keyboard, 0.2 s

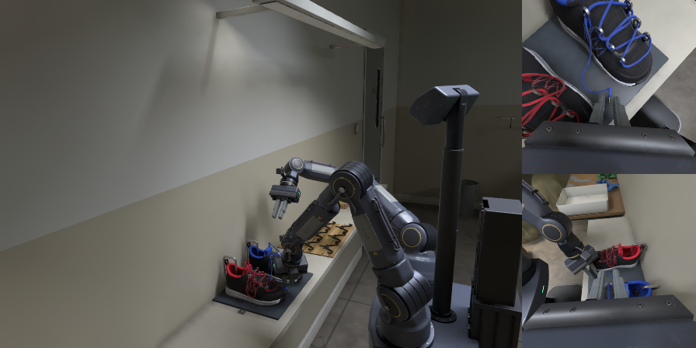R 44 457 1271, -35 67 -65, -88 0 48, 14. L 68 674 1153, -8 91 40, 98 1 18, 15. Base. Camera 719, -1 23 97, 100 4 0

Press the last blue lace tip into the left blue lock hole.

L> d1 f12 w1
